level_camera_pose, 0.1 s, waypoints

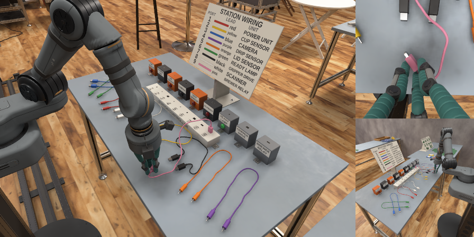R -88 658 559, 6 99 11, 97 -3 -25, 17. Base. Camera 694, 0 62 78, 100 0 0
R478665390506599511597497475017 B500500500

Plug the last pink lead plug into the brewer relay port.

R475659379497599512591498540000
